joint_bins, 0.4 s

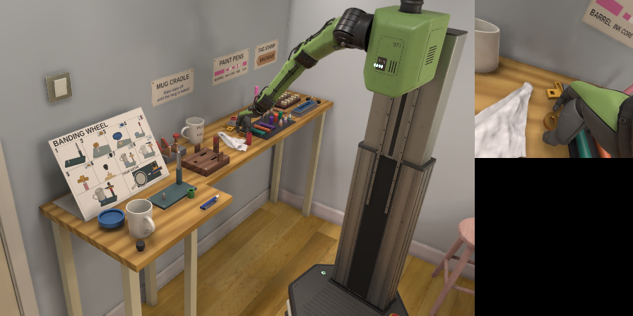R joints -48 50 50 -13 140, -10 -701 15, 17 -3 -99, -19 -98 0, 30, tips 14 16 125, 15 78 125, 6 43 74, -10 40 66. Torso joints 863. Base. Camera 1392 582 892, -65 -60 -47, -70 71 5

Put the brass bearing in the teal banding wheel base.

129 128 127 129 127 65 128 133 128 128 124 128 128 128 128 128 128 128 128 128 128 128
